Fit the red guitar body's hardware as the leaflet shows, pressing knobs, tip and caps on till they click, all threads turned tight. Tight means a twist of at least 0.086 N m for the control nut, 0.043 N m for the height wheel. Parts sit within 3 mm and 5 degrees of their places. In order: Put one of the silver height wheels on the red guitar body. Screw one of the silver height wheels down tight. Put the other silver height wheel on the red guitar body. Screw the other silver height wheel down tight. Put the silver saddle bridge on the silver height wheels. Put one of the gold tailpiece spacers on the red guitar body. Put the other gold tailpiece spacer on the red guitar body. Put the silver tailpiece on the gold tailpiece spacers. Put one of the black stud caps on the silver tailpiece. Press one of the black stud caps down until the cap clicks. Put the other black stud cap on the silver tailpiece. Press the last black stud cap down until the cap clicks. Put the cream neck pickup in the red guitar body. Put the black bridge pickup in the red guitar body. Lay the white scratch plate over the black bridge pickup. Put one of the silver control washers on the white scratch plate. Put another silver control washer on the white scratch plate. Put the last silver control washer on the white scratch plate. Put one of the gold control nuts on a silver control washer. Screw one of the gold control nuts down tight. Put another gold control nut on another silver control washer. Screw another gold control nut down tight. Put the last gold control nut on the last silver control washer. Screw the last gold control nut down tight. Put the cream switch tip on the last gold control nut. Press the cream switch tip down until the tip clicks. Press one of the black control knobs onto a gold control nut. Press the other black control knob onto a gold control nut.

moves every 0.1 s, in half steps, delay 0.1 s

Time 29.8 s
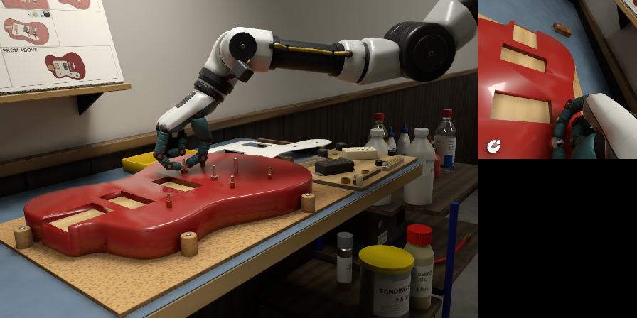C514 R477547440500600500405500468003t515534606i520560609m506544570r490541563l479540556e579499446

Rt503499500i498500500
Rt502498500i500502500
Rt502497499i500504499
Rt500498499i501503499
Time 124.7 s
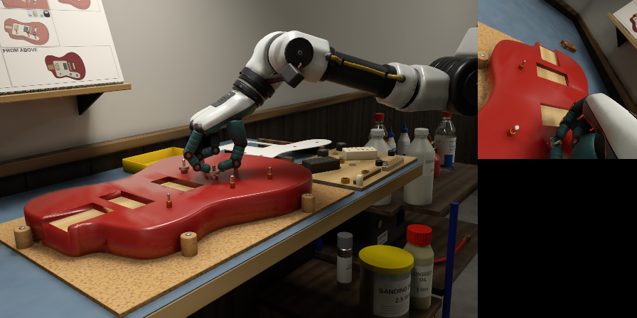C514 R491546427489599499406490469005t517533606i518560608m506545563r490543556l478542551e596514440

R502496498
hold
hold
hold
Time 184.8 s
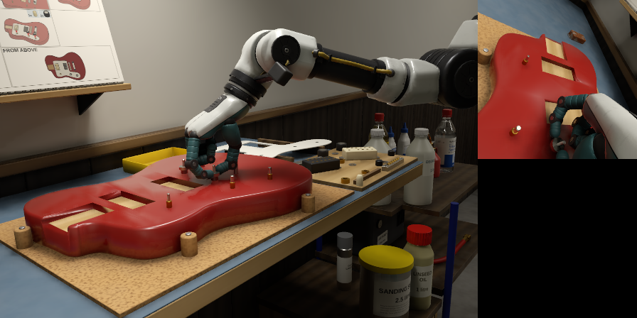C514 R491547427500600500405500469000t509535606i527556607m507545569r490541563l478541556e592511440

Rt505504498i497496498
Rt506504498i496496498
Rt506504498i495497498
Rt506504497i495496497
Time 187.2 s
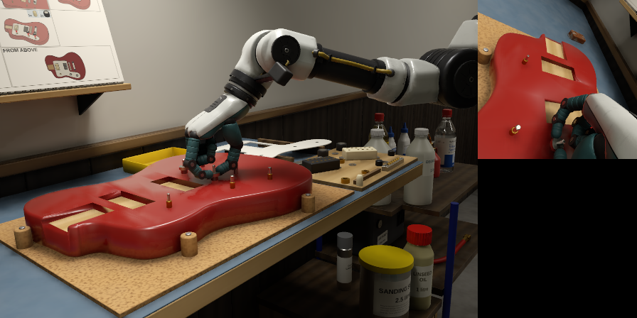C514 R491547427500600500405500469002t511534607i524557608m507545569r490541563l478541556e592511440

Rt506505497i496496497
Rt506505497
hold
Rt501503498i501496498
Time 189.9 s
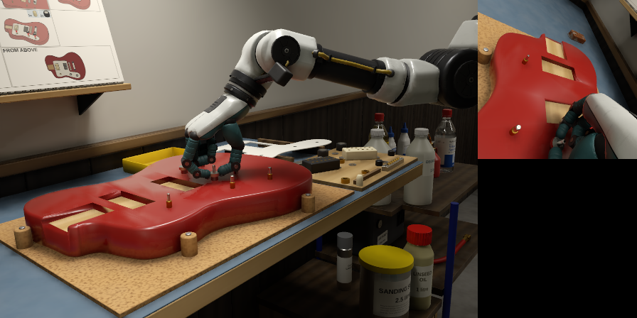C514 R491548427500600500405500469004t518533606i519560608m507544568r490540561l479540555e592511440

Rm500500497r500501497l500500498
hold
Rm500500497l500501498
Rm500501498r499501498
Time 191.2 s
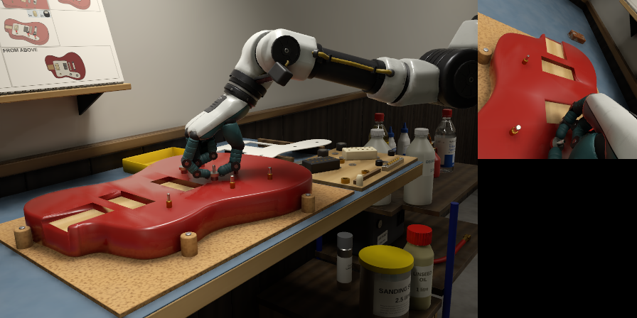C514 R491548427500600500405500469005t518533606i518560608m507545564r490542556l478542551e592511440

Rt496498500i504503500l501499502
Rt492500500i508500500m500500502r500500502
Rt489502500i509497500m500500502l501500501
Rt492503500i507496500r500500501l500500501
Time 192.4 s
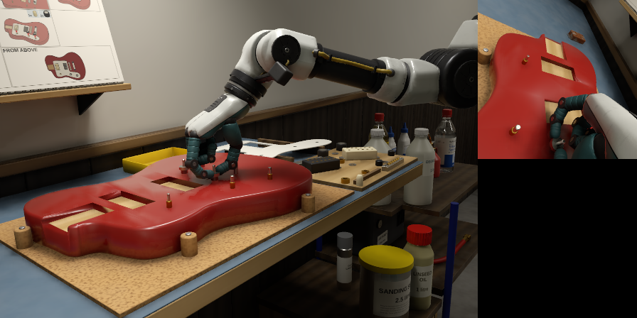C514 R491547427500600500405500469001t511534607i526556608m507545569r490541561l478541555e592511440

Rt507505497
Rt506505497i496496497
Rt506505497
hold
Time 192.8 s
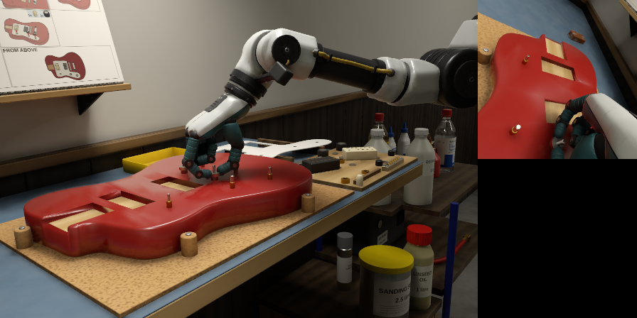C514 R491547427500600500405500469003t517534606i520559608m507545570r490541562l479541556e592511440

Rt502499500i499500500
Rt501498500i499504500
Rt501497500i499504500
Rt498498500i502503500
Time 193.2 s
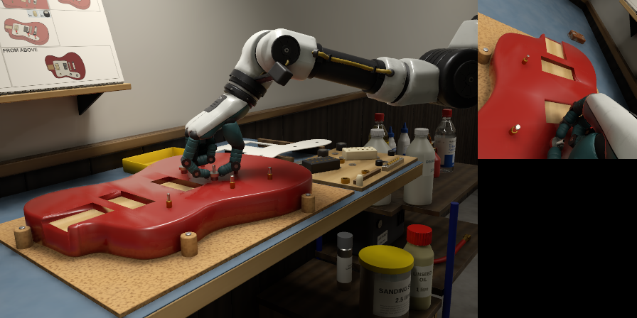C514 R491548427500600500405500469007t519532606i518562608m507545570r490541562l479541556e592511440

Rt493500500i506501500
Rt489502500i510498500
Rt489503500i509496500
Rt494504499i504495499
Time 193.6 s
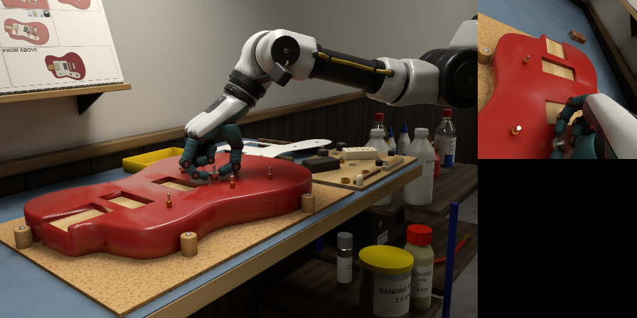C514 R491548427500600500405500469009t513531607i524563608m507545570r490541562l479541556e592511440

Rt500506499i499494499
Rt504508498i496492498
Rt505507498i496493498
Rt505506498i497496498
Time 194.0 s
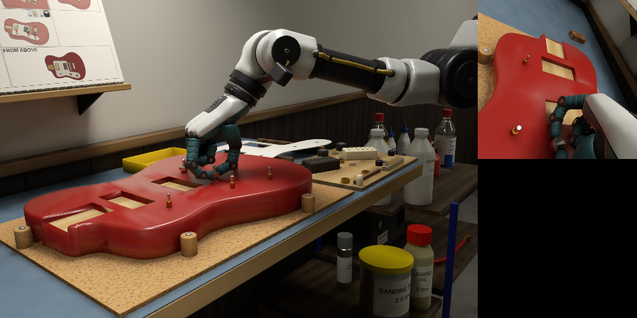C514 R491548427500600500405500469000t509535607i527556607m507545570r490541562l479541556e592511440

Rt505505498
Rt505505498i496497498
Rt506505497
Rt507505497i496497497
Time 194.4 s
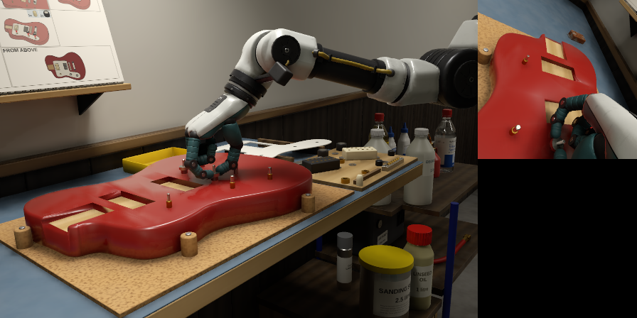C514 R491547427500600500405500469002t511534607i524557608m507545570r490541562l479541556e592511440

Rt507505497i497496498
Rt506505497i496495497
Rt505506497
Rt503499499i498500499
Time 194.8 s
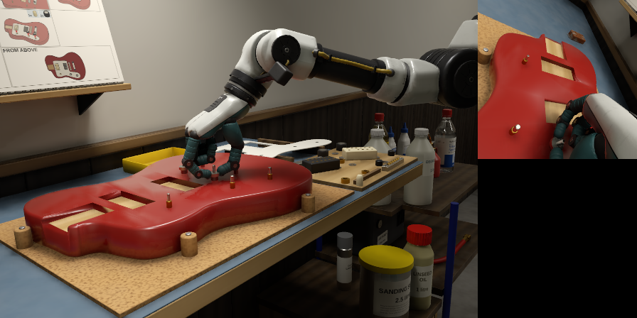C514 R491547427500600500405500469004t517533607i519559608m507545570r490541562l479541556e592511440

Rt502499499i499503500
Rt502498499i499505500
Rt500498500i501504500
Rt496499500i505502500
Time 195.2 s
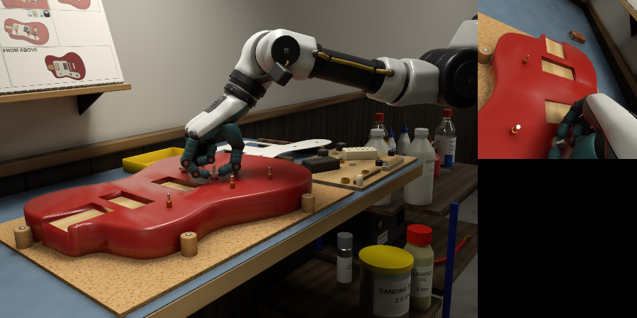C514 R491548427500600500405500468008t519531606i518563608m507545570r490541562l479541556e592511440

Rt491501500i509498500
Rt489502500i510496500
Rt492503500i506495500
Rt498505499i501495499
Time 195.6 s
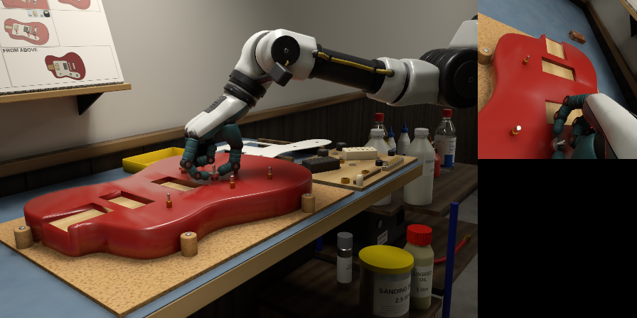C514 R491548427500600500405500469007t509531606i528561608m507545570r490541562l479541556e592511440

Rt502508499i497493498
Rt504509498i495492497
Rt505507498i497495498
Ri497496498
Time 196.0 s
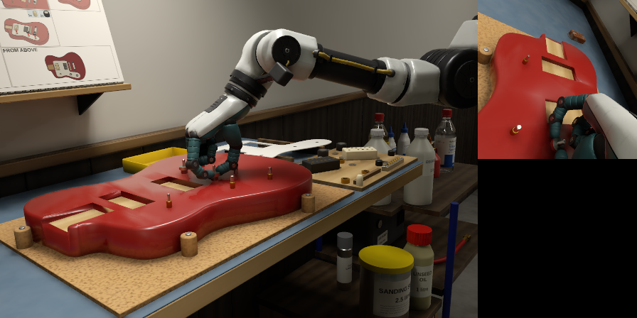C514 R491548427500600500405500469000t509535607i527556607m507545570r490541562l479541556e592511440

Rt505505498i496497498
Rt506505498
Rt507505497i496497498
Ri496497498
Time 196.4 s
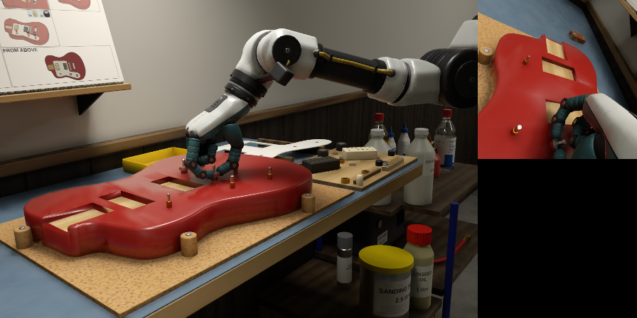C514 R491547427500600500405500468002t513534607i524557608m507545570r490541562l479541556e592511440

Rt506506497i496497498
hold
Rt505506497
Rt502504498i500497498
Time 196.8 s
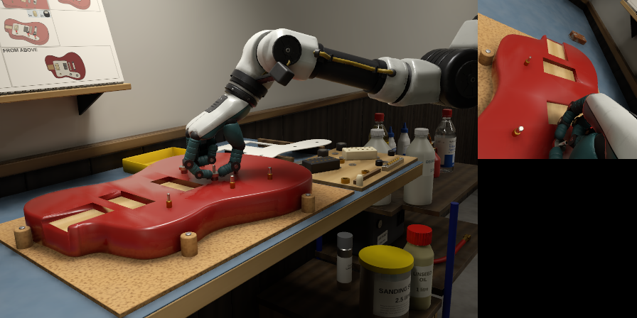C514 R491548426500600500405500468003t518533607i519558608m507545570r490541562l479541556e592511439

Rt501501498i499502499
Rt501497499i499506500
hold
Ri499503500
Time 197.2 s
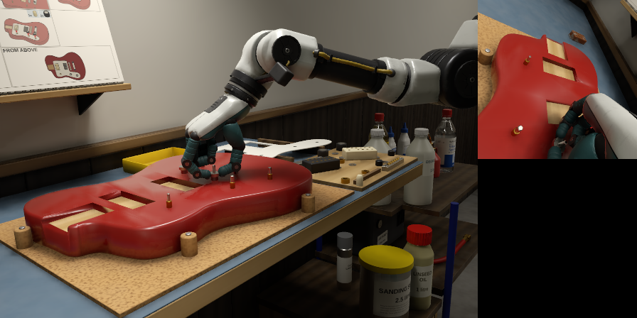C514 R491548427500600500405500468007t520532606i518562608m507545570r490541562l479541556e592511440

Rt499499500i500501500
hold
Rt501500500
Rt500499500m500500502r500500501
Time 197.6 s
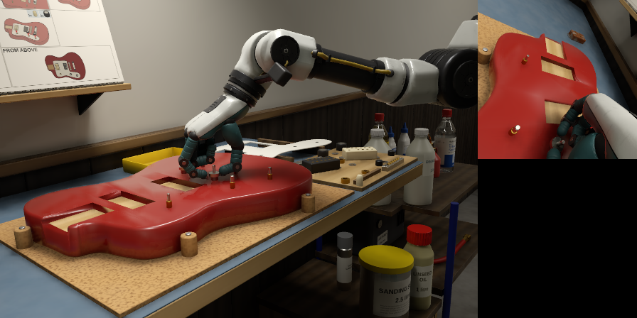C514 R491548427500600500405500469010t519530606i518564608m507545570r490541562l479541556e592511440

Rt498499501i499501500m500499504r500500502l500499503
Rl500498503
Rt498505500i500495500r500499503l500499503
Rt499505500
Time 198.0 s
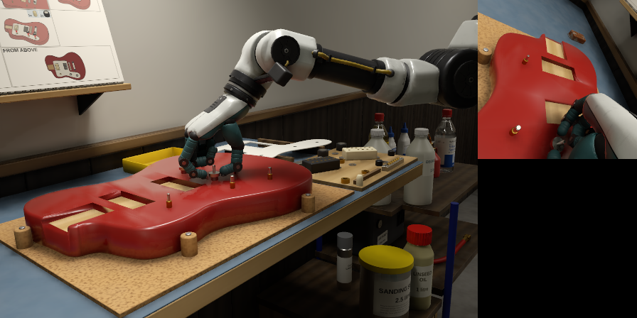C514 R491548427500600500405500469010t518529606i517565608m507544573r490541564l479539558e592511440

Rr500499502l500500501
Rt500498500i500497500
Rt501503498i501496498l500500499
Rt501509495i502491495m500500497r500500497l500500497
Rt502515492i503487491l501500497
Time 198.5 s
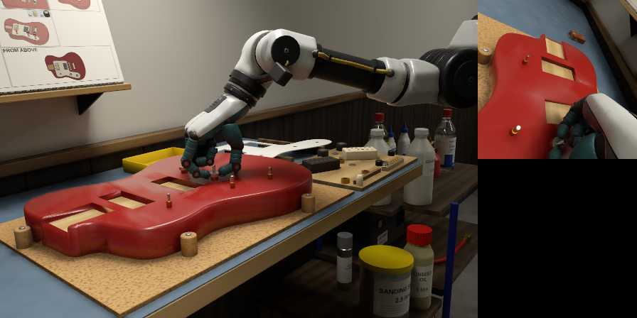C514 R491548427500600500405500469004t518532606i518559607m507544573r490540565l478539558e592511440

Ri502487493m500500497r500500497
Rt501515493i502486492m500500497r500500497l501501498
Ri503486493m500500497l501501498
R502496498500502500500m500500497r500500497l500500498
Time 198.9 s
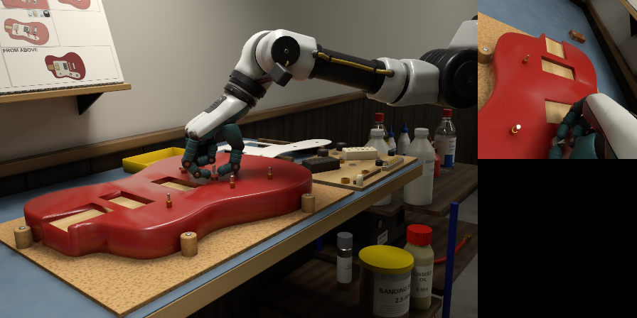C514 R491548427500600500405500469003t518533606i518559607m507544569r490540561l479540555e592511440

R502496498500504500500m500500497r500500497l500500498
R502496498500508500500
R502498498500510500500m500500497r500501497l500501498
R502498498500510500500
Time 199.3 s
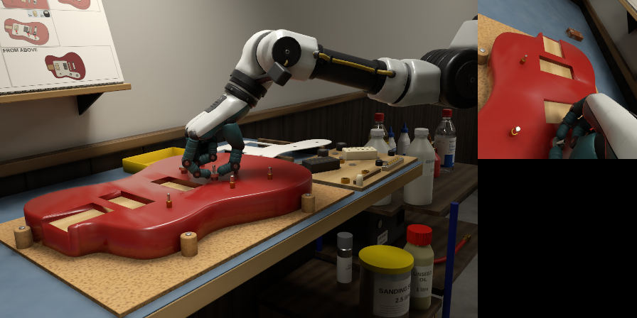C514 R491548427500600500404500473003t518533606i518559608m507544565r491540558l479540553e592511439

R502498498502508500500
R502498498502510500500m500501498r499501499l500501499
R502498498500510500500
R502498498500510500500
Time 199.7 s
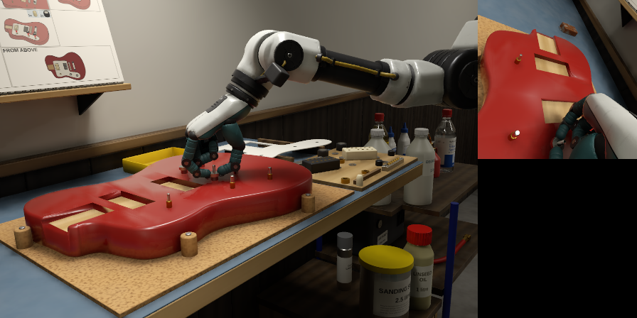C514 R491548427500600500402500480003t517534606i518559608m507545563r490541557l478541552e593511437

R502498498500510500500r500502499
R502498500500510500500
R502498500500510500500
R502498500500510500500
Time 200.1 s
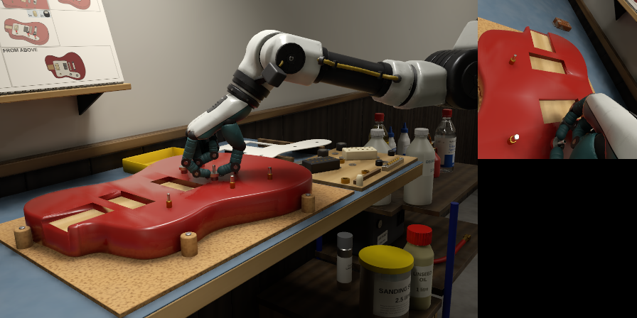C514 R491548427500600500401500487003t516534606i518559608m507545562r490543556l478542551e593511436

R502498498500510500500
R502498498500510502500
R502496498500510502500
R502496500502510500500
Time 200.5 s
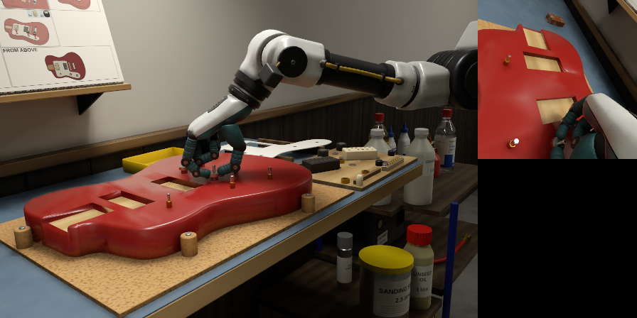C514 R491548427500600500400500494003t516534606i518559608m507545562r490543556l478542551e594512435

R502498500502514500500
R502496500500516500500
R502496500500514500500
R502496500500510500500
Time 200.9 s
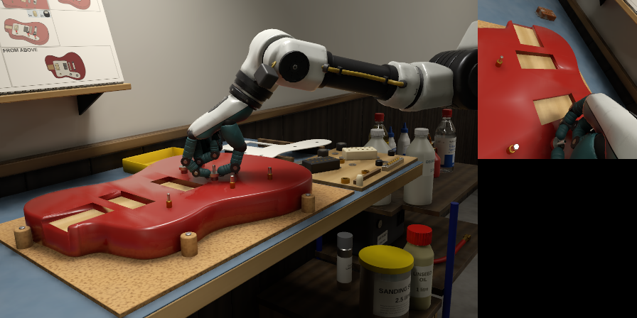C514 R491548427500600500400500502003t515534606i519558608m507545562r490543556l478542551e594511434

R502496500500508500500
R502496500500506500500t506514493
R502496500500506502500
R502496498500500500500
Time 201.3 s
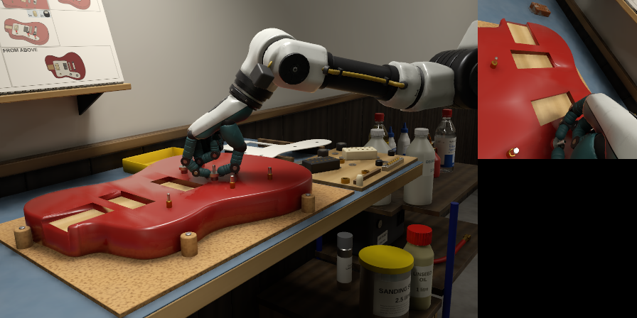C514 R491548427500600500400500508003t515534606i519558608m507545562r490543556l478542551e594511433

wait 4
Rt506513494i502488493
Rt503506497i501494497
Rt500499500i500501500
Rt500497500i500502500
Rt500495500i500504500
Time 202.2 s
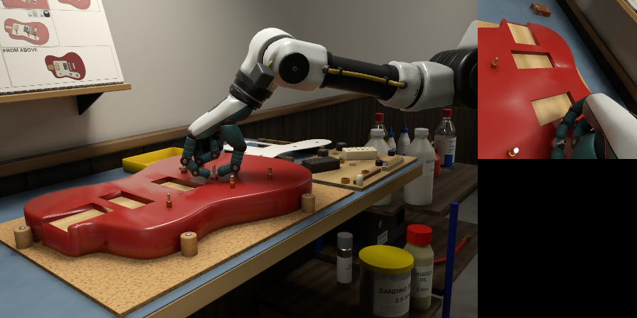C514 R491547427501600500400501507005t514532606i519560608m507545562r490543556l478542551e594511433

Rt501493501i499507499m500499504r500499502l500499502
Rt502495500i499507499m500498507r500498506l500499503
Rt502499500i499503500m500499509r500499504l500499503
Rr500497504l501499505
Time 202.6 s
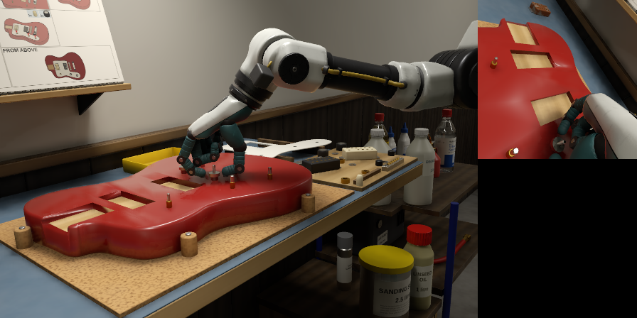C514 R491548427501600500400501507014t516526606i518567607m507543569r490541560l478541554e594511433

R502492498t501501500m499501504r500498504
R502486498m499500503l501499504
R502470498500500502500l500500502
R504458499m500500501r500500502l500500501
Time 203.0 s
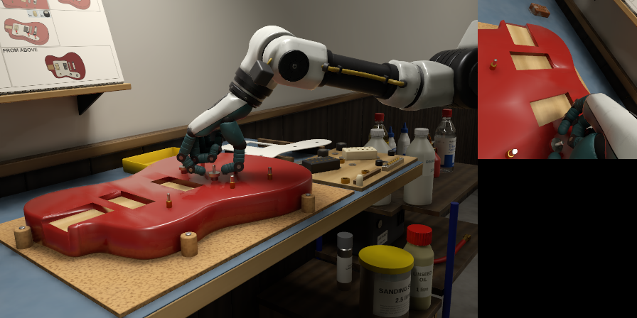C514 R491545427500600500400500507013t517527606i517567608m506543574r490539564l479539559e594511433

R504450499r500501501l500500501
R502448498r500501501
R502456500
R502468500
